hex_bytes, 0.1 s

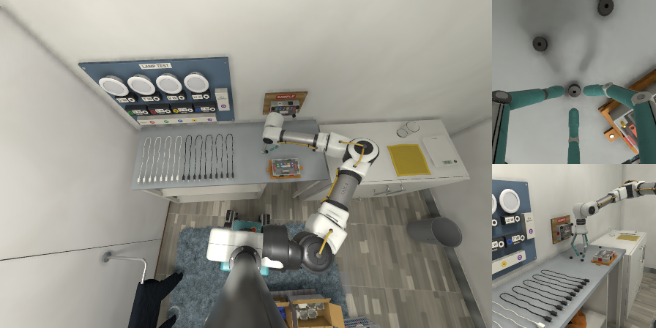R 129 996 458, 0 100 0, 41 0 -91, 32, tips 0 -22 200, 19 11 200, -19 11 200. Base. Camera 1043, 0 94 34, 100 0 0

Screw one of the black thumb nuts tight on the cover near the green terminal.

803804851800800800D1B800800800800800800800800800800800800
